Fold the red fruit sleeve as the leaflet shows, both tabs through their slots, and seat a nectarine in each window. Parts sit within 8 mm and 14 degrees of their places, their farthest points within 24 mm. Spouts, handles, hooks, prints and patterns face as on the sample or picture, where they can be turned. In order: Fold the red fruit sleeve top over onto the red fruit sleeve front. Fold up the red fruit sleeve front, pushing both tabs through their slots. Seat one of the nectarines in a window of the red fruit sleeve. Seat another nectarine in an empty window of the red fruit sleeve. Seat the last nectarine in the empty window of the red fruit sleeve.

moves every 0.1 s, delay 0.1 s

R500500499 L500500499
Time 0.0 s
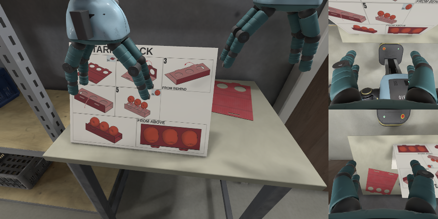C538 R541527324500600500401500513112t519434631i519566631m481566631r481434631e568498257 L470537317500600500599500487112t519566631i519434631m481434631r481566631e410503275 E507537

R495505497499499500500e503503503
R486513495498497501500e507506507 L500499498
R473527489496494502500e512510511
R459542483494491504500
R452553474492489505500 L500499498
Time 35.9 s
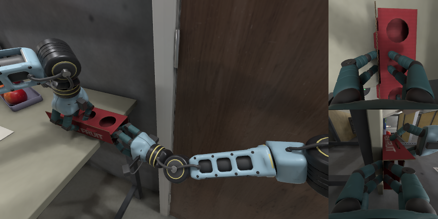C538 R458593339416500555500400500000t519494630i519506631m481505630r481494631e573565291 L426583345474594523542490590020t519517629i519481629m481481630r481517629e385532279 E507537

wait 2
Rt500511495i500477486m500481489r500523486
R501499498t500499500i500499500m500501500r500501500
R503500496t500498500i500502500m500502500r500498500e501497500
R506500495t500496500i500504500m500504500r500496500
R513500491t500493500i500507499m500507500r500493499
R521500486t500493500i500507499m500507500r500492499 L500499500t500501500i500501500m500504499r500497499
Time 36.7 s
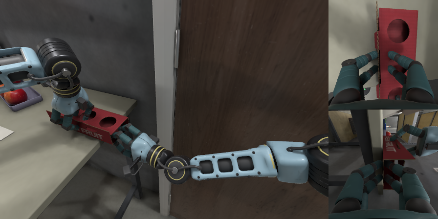C538 R459593338416500554500400500001t519492630i519509631m481508630r481491631e574564291 L426583345475594523542490590018t519516629i519482629m481482629r481517629e385532280 E507537

R527500478t500496501i500505500r500495500 L498499504
R530498471t500494500i500506500m500506500r500494500e529496488 L495499509
R530495465t500484500i500517500m500517500r500484500e532492486 L491499518t500496500i500505499m500507498r500492498
R529492462t500478500i500522500m500522500r500479500e531490485 L486499526
R526491464i500518500m500518500r500482500e529490485 L482499533
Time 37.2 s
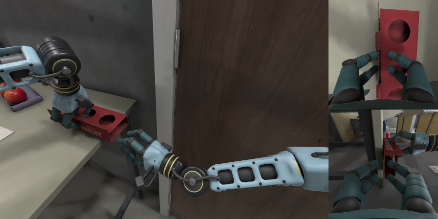C538 R468593330416500554500400500023t519480631i519519631m481519631r481481631e584563287 L425583348475594523542490590018t519517629i519482629m481482629r481517629e386532280 E507537

R521491469t500491500 L479499538m500508498
R513493479 L478499540t500498499i500505498m500509497r500491497
L478499540
L479499539
L479499539i500504499
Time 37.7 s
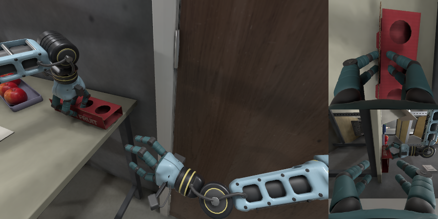C538 R476590319416500554500400500057t519463631i519537631m481536631r481463631e592560282 L417583363475594522542490590013t519513628i519484629m481483629r481516630e390532286 E507537

L479499540
L478500540
L479500539m500508498
L481500536
L485500529t500502501i500501500m500505499r500495498
